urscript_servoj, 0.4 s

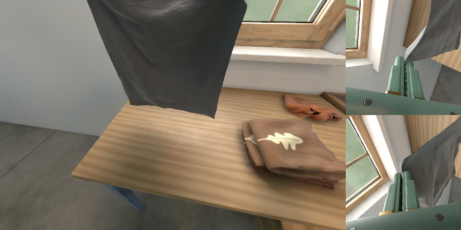R joints 146 24 -65 103 122 -115 22, 536 -26 1161, 72 30 -62, -65 -2 -76, 2. L joints 156 54 -75 109 -126 119 -75, 538 246 1165, 75 -10 -65, -66 0 -75, 2. Torso joints 103. Base. Head 12 43. Camera 268 17 1134, 72 15 -68, 20 -98 0
servoj([2.5534, 0.4147, -1.1389, 1.8063, 2.1371, -2.0013, 0.3917]) # right
rq_move(251) # right
servoj([2.7255, 0.9504, -1.3131, 1.9034, -2.2039, 2.0724, -1.3155]) # left
rq_move(251) # left
set_torso([0.103])
set_base([0.000, 0.000, 0.0000])
set_head([0.2013, 0.7520])

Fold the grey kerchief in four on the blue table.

servoj([2.6270, 0.4368, -1.1758, 1.8760, 2.3352, -2.0111, 0.5120]) # right
rq_move(255) # right
servoj([2.7387, 0.9949, -1.2642, 1.9808, -2.1569, 2.2395, -1.3432]) # left
rq_move(255) # left
set_base([0.000, 0.000, 0.0004])
